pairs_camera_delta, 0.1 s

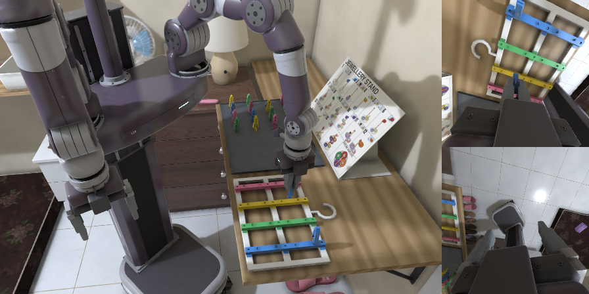R -234 156 660, 4 78 63, -88 32 -34, 94. L 205 109 918, 4 77 64, -97 19 -17, 11. Base. Camera 802, -3 -77 -63

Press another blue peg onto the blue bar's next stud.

R: position x=+0 y=+0 z=+0 | L: position x=+0 y=+40 z=-43 rotation rx=-0.3 ry=+4.4 rz=+3.7 grip=-11 | base forward=+0 left=+0 turn_left=+0.0
